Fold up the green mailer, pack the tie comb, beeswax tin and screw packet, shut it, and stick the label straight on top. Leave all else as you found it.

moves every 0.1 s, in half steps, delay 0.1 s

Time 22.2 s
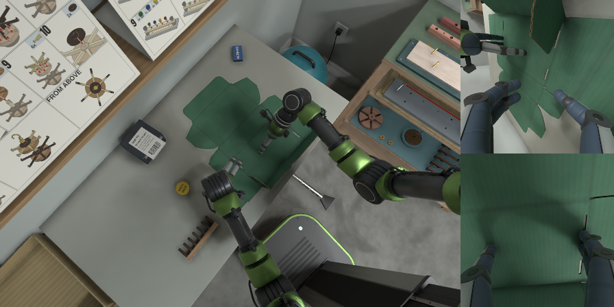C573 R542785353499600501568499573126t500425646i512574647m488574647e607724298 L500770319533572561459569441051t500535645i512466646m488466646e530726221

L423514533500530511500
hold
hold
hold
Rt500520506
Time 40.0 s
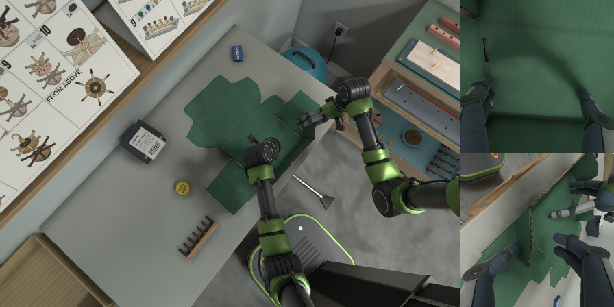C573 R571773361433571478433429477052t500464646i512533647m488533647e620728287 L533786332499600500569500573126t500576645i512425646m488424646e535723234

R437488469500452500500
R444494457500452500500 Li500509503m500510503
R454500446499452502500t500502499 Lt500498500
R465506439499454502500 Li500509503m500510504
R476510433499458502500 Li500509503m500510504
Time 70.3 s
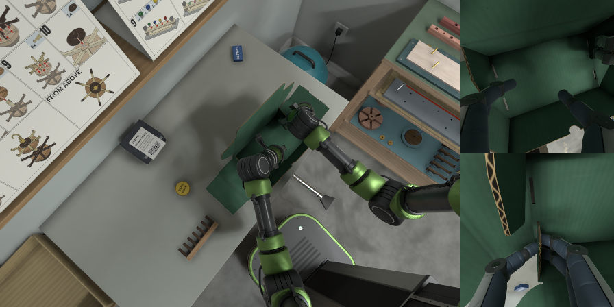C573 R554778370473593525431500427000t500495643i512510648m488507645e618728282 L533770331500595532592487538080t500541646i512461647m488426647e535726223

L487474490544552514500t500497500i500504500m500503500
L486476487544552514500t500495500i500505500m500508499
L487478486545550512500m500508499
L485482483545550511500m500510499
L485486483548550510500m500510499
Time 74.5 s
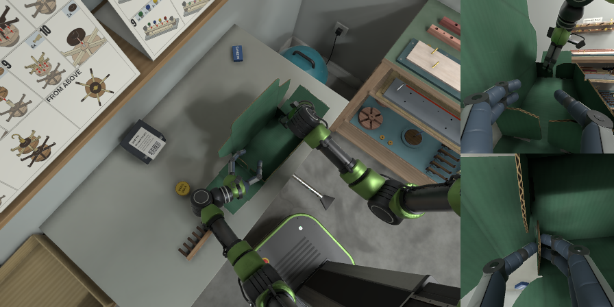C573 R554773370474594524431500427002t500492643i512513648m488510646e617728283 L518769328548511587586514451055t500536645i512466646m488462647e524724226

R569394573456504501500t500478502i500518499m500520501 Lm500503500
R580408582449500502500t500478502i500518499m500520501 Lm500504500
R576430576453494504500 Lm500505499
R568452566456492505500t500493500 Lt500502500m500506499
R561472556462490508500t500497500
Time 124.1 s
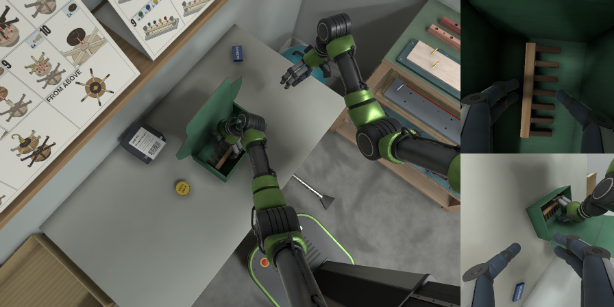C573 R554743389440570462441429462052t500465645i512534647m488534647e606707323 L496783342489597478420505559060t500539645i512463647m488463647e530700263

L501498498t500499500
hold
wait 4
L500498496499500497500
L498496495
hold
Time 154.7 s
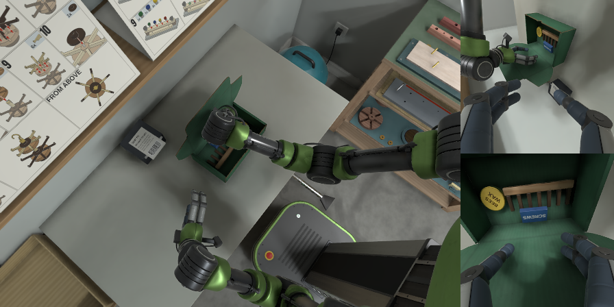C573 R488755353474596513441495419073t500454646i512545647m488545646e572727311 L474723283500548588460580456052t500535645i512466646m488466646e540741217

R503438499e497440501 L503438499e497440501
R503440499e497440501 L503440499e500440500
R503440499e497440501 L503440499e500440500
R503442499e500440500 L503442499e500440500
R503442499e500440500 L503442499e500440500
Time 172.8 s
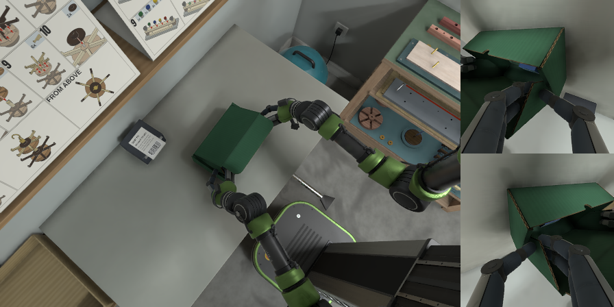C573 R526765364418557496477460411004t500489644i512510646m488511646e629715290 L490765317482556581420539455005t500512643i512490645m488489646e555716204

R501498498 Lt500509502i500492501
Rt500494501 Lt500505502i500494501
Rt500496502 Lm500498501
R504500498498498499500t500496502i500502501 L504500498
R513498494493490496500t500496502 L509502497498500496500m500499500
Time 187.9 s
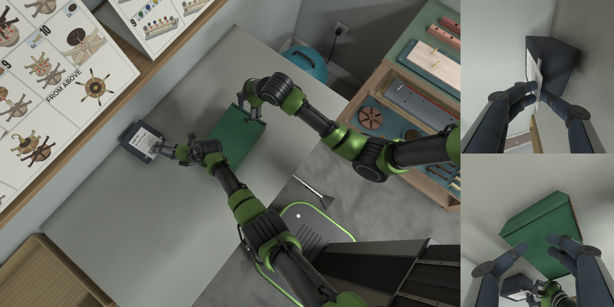C573 R514757368479596484551497414030t500476646i512523647m488523647e604714310 L436769337408530525526595483000t500509646i512492647m488492646e523699259

Lt500495497i500507497m500503498
Lt500491496i500511496m500506497
Lt500490495m500506497
hold
hold
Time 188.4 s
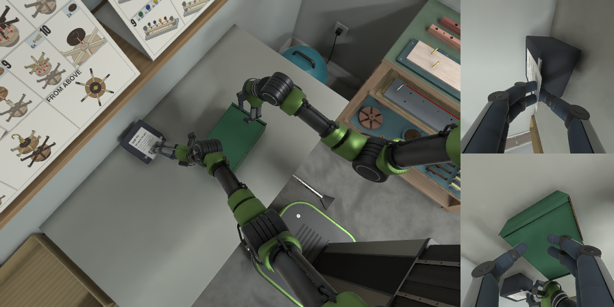C573 R514757368479596484551497414030t500476646i512523647m488523647e604714310 L435769337408530525526595483000t500508645i512493647m488494646e523699259

hold
Lt500492496
hold
Li500510496
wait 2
L505486496
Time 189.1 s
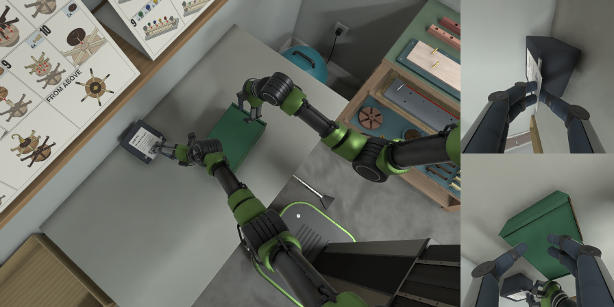C573 R514757368479596484551497414030t500476646i512523647m488523647e604714310 L435769337408530525526595483000t500507644i512493647m488494646e523699259

L505472496
L509454494
L513436491
L513414491
L515404491499502502500t500493497i500508497m500507497
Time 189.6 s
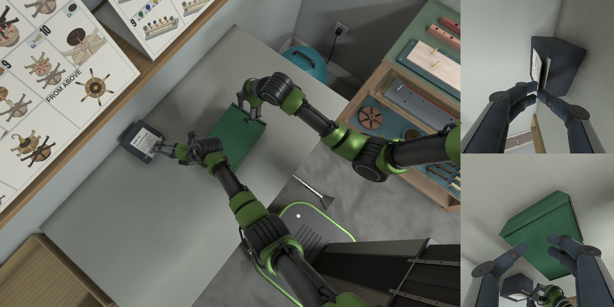C573 R514757368479596484551497414030t500476646i512523647m488523647e604714310 L436765337408530525526595483000t500507644i512494646m488493646e525702255

L531408492499516502500
L552420493499536502500
L573446494500554500500
L586468496500566500500
L592486497502574501500
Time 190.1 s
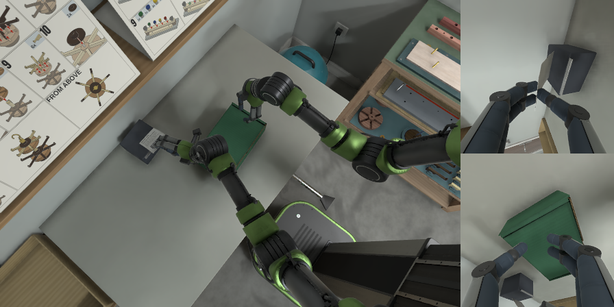C573 R514757368479596484551497414030t500476646i512523647m488523647e604714310 L443749336412530537524595479000t500507644i512494647m488494646e532709245

L595496499502576501500
L594500501502578501500
L595502504502578501500
L593502503502578501500
L595502504502578501500
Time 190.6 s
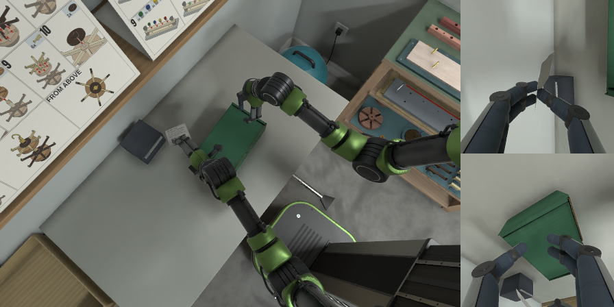C573 R514757368479596484551497414030t500476646i512523647m488523647e604714310 L461748337440530574511595470000t500507644i512494647m488494646e540714229

L593502503502578501500
L595502504502580501500
L594502505502580501500
L593502507502580501500
L593502507502578501500
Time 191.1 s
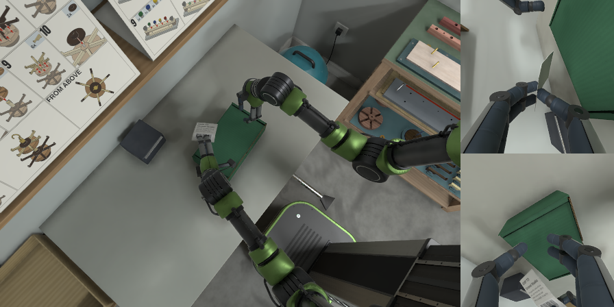C573 R514757368479596484551497414030t500476646i512523647m488523647e604714310 L480749339484530594496595469000t500507644i512494647m488494646e542715223

L588502507502574501500
L566500504500556500500
hold
L517498499500516500500
hold
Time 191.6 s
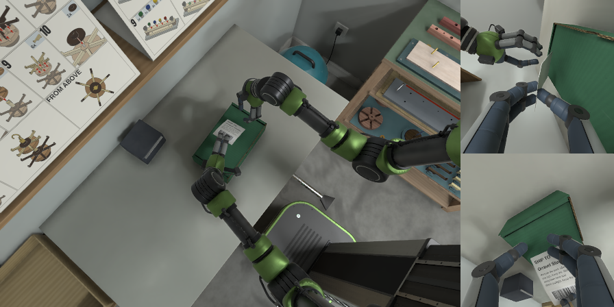C573 R514757368479596484551497414030t500476646i512523647m488523647e604714310 L495749340524529593483595474000t500507644i512494647m488494646e540714226

L504498498
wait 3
L503500499
Lt500494498i500508496m500508496
hold
L503500499
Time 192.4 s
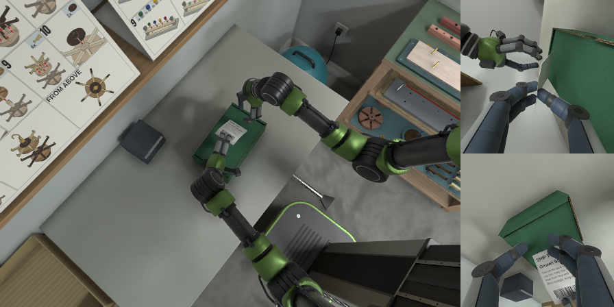C573 R514757368479596484551497414030t500476646i512523647m488523647e604714310 L496749340526529592482595475000t500507644i512494647m488494646e539714227

hold
hold
R497500491 L501520498499500502500
R490502482 L499540497495500504500
R479506465 L497552493488500507500
R469510452 L495552490481500514500
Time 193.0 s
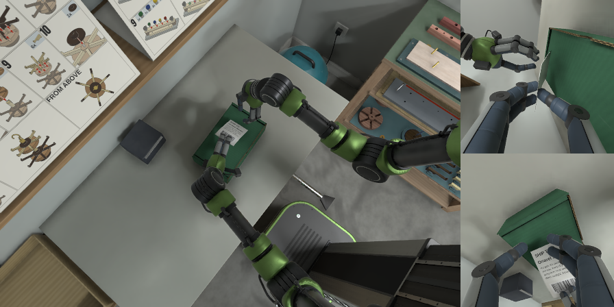C573 R513758366479596484551497414030t500476646i512523647m488523647e604714310 L496753340526531592482595474000t500507644i512495646m488494645e539714227

R463516443 L494546487471500519500
R461522442 L494540487465500525500
R467526451 L497530491460500529500
R475530461 L498522496460500529500
R486532474 L500512500469500523500
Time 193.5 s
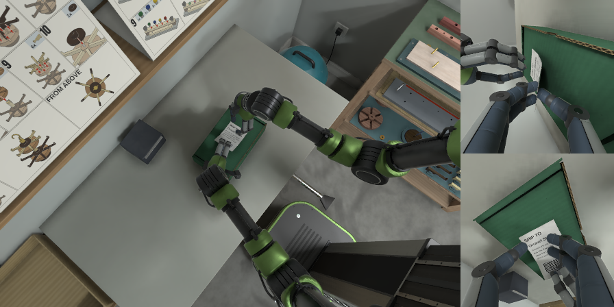C573 R506761357479597484551497414030t500476646i512523647m488523647e602714308 L495762338521551584469584456000t500507644i512495646m488494645e539714229

R491530485
R497528493
R499522497
hold
R502510497
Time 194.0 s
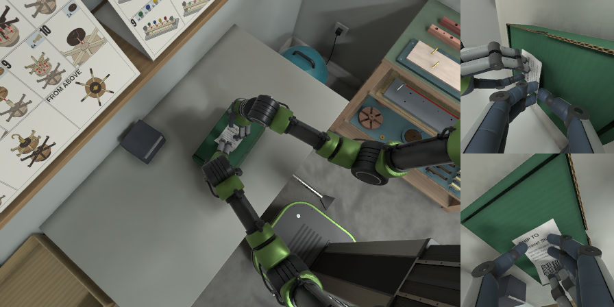C573 R505766355479596484551497414030t500476646i512524646m488523647e602714308 L494763338516561577463576447000t500507645i512495646m488494645e539713232

Ri500499500
hold
hold
hold
hold
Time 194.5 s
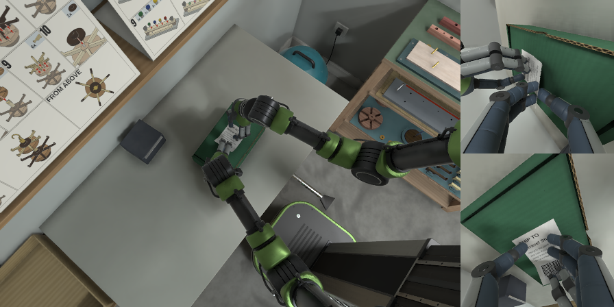C573 R504766355478596485550498414030t500476645i512524646m488523647e602714308 L495763338516561577463576447000t500507645i512495646m488494645e539713232

hold
L500498500
Ri500498501
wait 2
L501494503t500496498i500504498m500504498
L503488507t500500499i500501500m500501500
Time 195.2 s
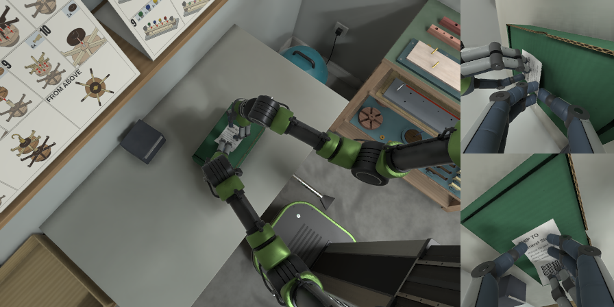C573 R505766354479596485551497414030t500476645i512523647m488523647e602714308 L495763338516561577463576447000t500507645i512495646m488494645e539713232

L505484508t500502500i500498500m500499500
L505482510t500503500i500497500m500497500
L506482509t500504500i500495500m500496500
L505482508t500509500i500490500m500491500
L502484504t500519501i500483500m500483501
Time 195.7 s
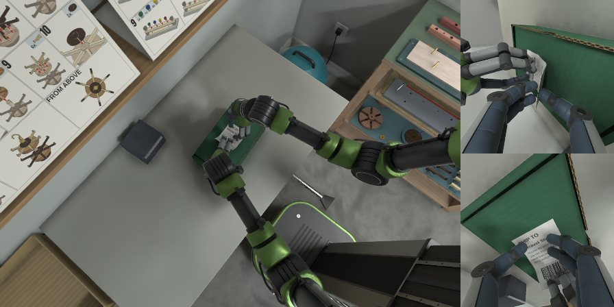C573 R504766354479596484550497414030t500476646i512523647m488523647e602714308 L495760340516561577463576447003t500511644i512491646m488490646e538713232

L498486499t500523501i500483500m500483501
Lt500521500
Lt500514499
Li500497500
Ri500498500 Lt500503500
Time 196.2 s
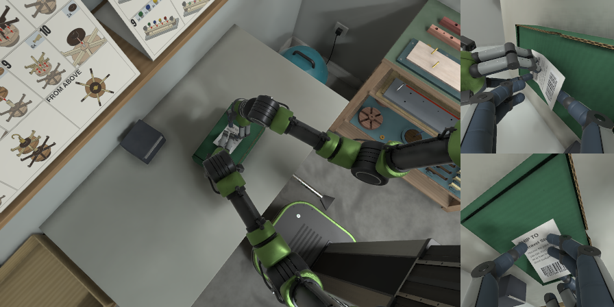C573 R504766354479596484550497414030t500476645i512523647m488523647e602714308 L496759340517561578463577448048t500538645i512473647m488473647e538713233

L497498493t500499500
Lt500497500
Rt500501500 Lt500494500
Lt500492501
hold
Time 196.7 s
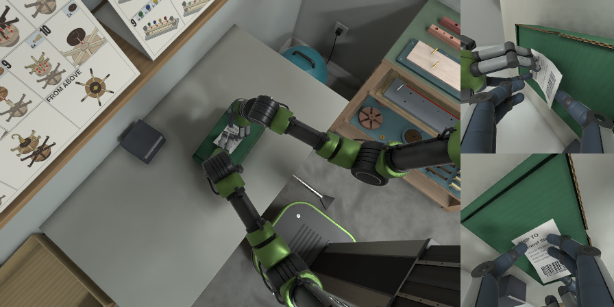C573 R504766354479596484550497414030t500476645i512523647m488523647e602714308 L495758340516561578463577447045t500535645i512472647m488472647e538713233

L495500492
L482498472t500498500
L464498448
L447498423
L438502408
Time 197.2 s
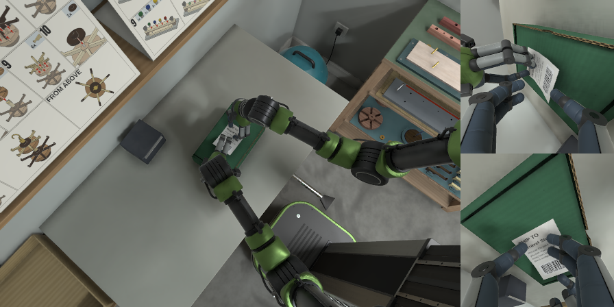C573 R504766354479596484550497414030t500476645i512523647m488523647e602714308 L492758335516561577463577447040t500529646i512472647m488472647e538713231

L433510400
L435528409494510494500
L444558428480532480500
L456576453470548469500
Ri500499500 L472574473472544473500
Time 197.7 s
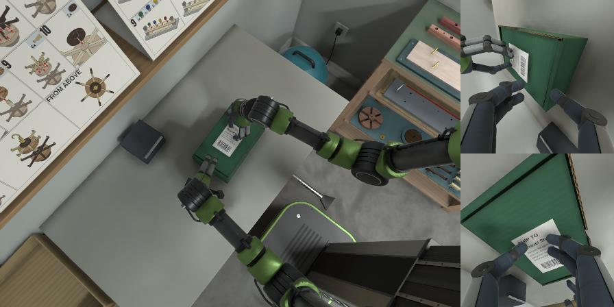C573 R504766354478596485550497414030t500476645i512522647m488523647e602714308 L480763319525564573463576447040t500529646i512472647m488472647e537714227

L487560487
L497546493
L500534496497504498500
L502522497
Rt500499501
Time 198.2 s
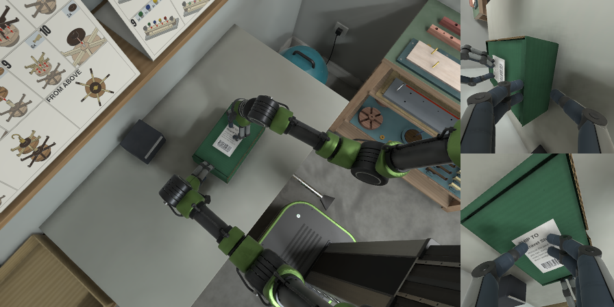C573 R504766354479596484551497414029t500476645i512523646m488523647e602714308 L478773316543566561462575446043t500529646i512469647m488469647e525710235

Li500505500
Li500507500m500506500
L504510500i500508500m500508500
Li500510499m500509499
R504510500 Li500511499m500510499
R509508508 Li500512499m500511499
R511506509 Li500512499m500512499
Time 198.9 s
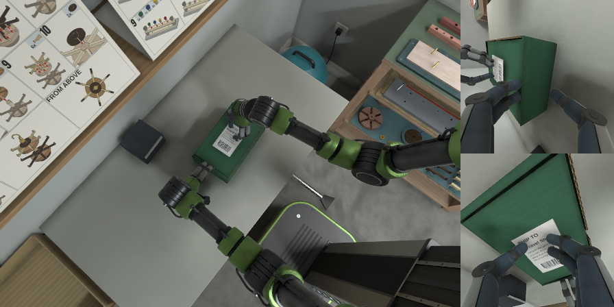C573 R504766354478596485550498414029t500476646i512523646m488523647e602714308 L478774316543566562462575446045t500529646i512467647m488467647e524709235

R503506499t500499500 Li500513499m500513499
R492506483 Li500514498m500513498
R479506465i500500501 Li500515498m500514498
R467506451i500501501 Lm500514498
R459506438 Li500515497m500514498
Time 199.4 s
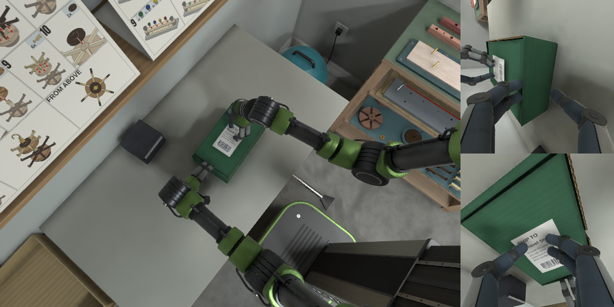C573 R504766353478596485550498414028t500476645i512521646m488523647e602714308 L478774316543566562462575447043t500529646i512469647m488469647e524709235

R455506433i500503501 Li500515497m500514498
R453506432t500499500i500504501 Li500515497m500514498
R455506433i500505501 Li500515497m500514497
R457506437i500505501 Li500515497m500515497
R465506444
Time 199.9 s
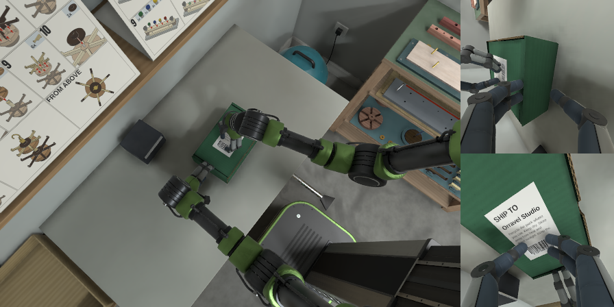C573 R496766342479597485550498414029t500476645i512521646m488523647e598713306 L478773316543565562462576447042t500529646i512470647m488470647e524709236

R472506458i500504501 Li500516497
R482502472t500500501 L504512498
R491492485 L504502498m500515497
R499480494i500503501 L504490498i500516497
R507464507i500499500 L504470498m500515497
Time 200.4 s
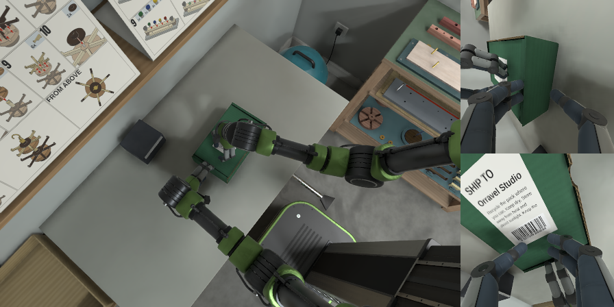C573 R491766335479596485551497414031t500475646i512525647m488523647e595712305 L478773316543565562462576447041t500529646i512471647m488471647e525710236

R514454516i500498500 L504458498
R513462513 L504462498m500509498
Li500498501m500496501
R506490502 Li500489502m500489502
Li500488502m500488502
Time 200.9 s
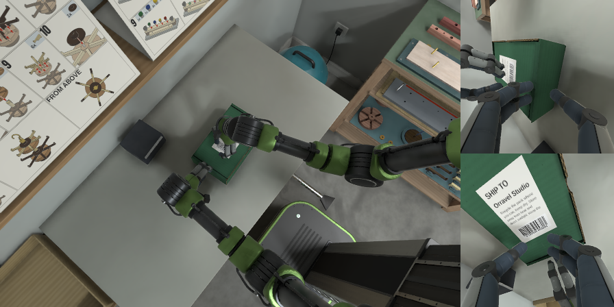C573 R492760337479596484551497414031t500475646i512524647m488523647e596713305 L478768316543567561462574445028t500529646i512485644m488484644e526710235

Li500491501
Li500495501m500496501
hold
hold
hold
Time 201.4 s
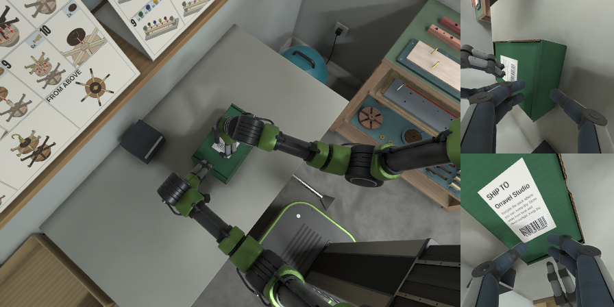C573 R492760337479596484551497414031t500475646i512524647m488523647e596712306 L478767316543567561462574445040t500529646i512472647m488472647e526710235

hold
R529490528t500495500i500505500m500505500 L505484492t500506500i500494500m500494500
R554480556t500487500i500513500m500513500 L505470484t500512500i500488500m500488500
R577472580t500485500i500516500m500516500 L507458478
R586468588t500489499 L506452475
R589466590 L506450475
R591466592 L506450475
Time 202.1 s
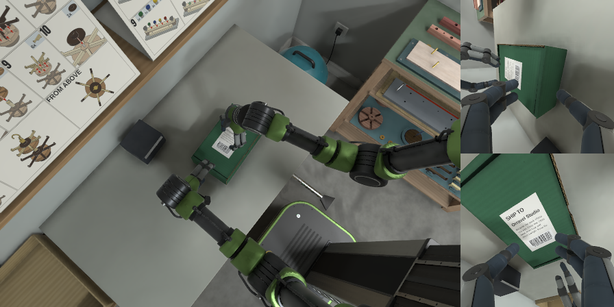C573 R501757346479596484551497414059t500461646i512538647m488537647e601714306 L479763314542567561462574445062t500540646i512462647m488461647e528711233

R589466590t500499500 L506452475i500499500
R588468592 L506452475
R588468592 L505450474
R590466593 L505450474
R591466592 L505450474
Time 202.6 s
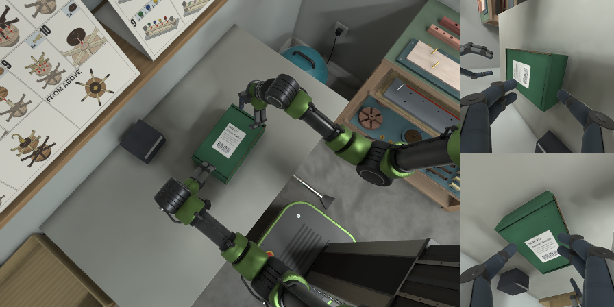C573 R518750364479596484551497414063t500459646i512540647m488540647e607715308 L480753309542567561462574445063t500541646i512460647m488460647e529712230

R584468587 L505452477
R563476564 L505464482
hold
hold
hold
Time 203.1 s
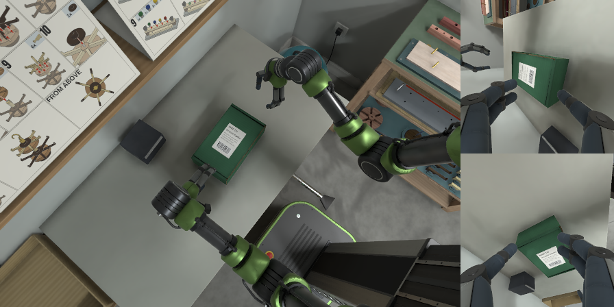C573 R532745379478596484551497414064t500459646i512540647m488540647e609714311 L480746306542567561462574445063t500541646i512460647m488460647e530712229

R503498499
hold
hold
hold
hold
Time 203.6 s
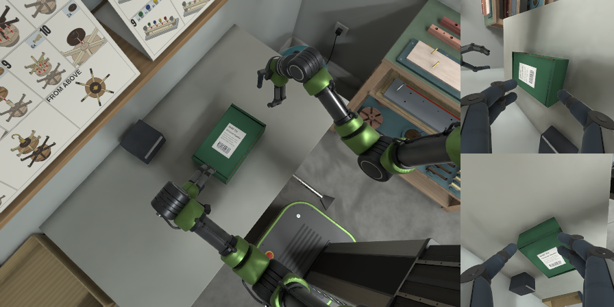C573 R532745379479596484551497414064t500459646i512540647m488540647e609714311 L480745305543567561462574445063t500541646i512460647m488460647e530712229

hold
hold
hold
hold
hold
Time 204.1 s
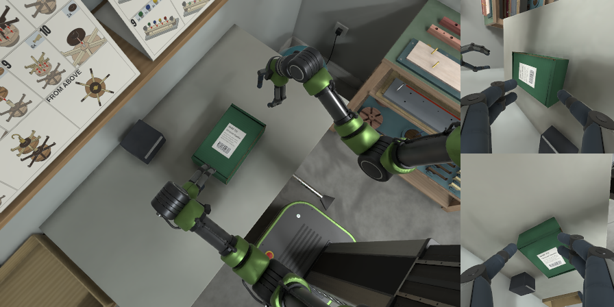C573 R532745379479596484551497414064t500459646i512540647m488540647e609714311 L480745305543567561462574445063t500541646i512460647m488460647e530712229

done
